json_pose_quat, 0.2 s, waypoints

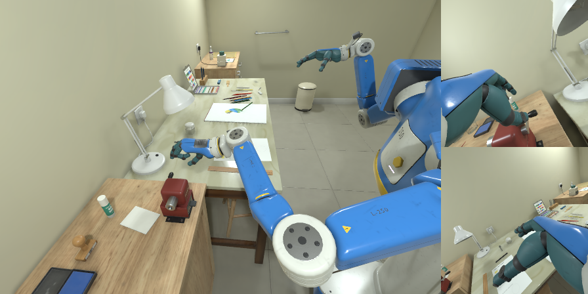R 405 -424 345, 53 74 -42, 83 -56 4, 96, tips 15 -12 123, 21 106 124, 4 106 125. L 747 165 166, 60 3 -80, -73 -38 -56, 32, tips 15 -15 124, 15 -79 126, 6 -44 74. Base. Camera 397 600 598, 34 -74 -58, -92 -39 -5
{"right": {"position": [0.405, -0.424, 0.345], "rotation": [0.234, -0.740, -0.404, -0.483], "gripper": 0.096, "thumb": [0.015, -0.012, 0.123], "index": [0.021, 0.106, 0.124], "middle": [0.004, 0.106, 0.125]}, "left": {"position": [0.747, 0.165, 0.166], "rotation": [0.186, -0.792, 0.522, -0.256], "gripper": 0.032, "thumb": [0.015, -0.015, 0.124], "index": [0.015, -0.079, 0.126], "middle": [0.006, -0.044, 0.074]}, "base": [0.000, 0.000, 0.000]}

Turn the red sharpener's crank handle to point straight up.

{"left": {"position": [0.764, 0.169, 0.141], "rotation": [0.245, -0.762, 0.559, -0.217]}}
